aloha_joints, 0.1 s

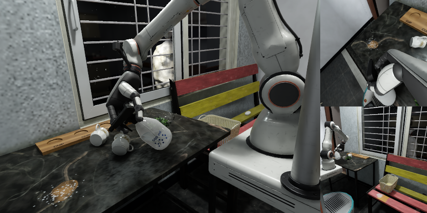R joints -24 15 109 13 80 -34, 367 332 484, -82 15 -55, 54 55 -64, 24, tips 21 37 175, 21 100 177, 9 64 89, -15 61 80, -31 59 72. Torso joints 435. Base. Camera -154 637 716, 74 -60 -29, -64 -76 -6
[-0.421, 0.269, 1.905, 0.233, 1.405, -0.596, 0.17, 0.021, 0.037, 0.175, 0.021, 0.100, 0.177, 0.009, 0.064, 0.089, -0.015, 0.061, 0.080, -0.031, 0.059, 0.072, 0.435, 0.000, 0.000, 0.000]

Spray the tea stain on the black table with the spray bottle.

[-0.407, 0.191, 1.932, 0.218, 1.372, -0.546, 0.06, 0.022, 0.045, 0.174, 0.023, 0.086, 0.175, 0.009, 0.064, 0.089, -0.015, 0.061, 0.080, -0.030, 0.059, 0.073, 0.435, 0.000, 0.000, 0.000]
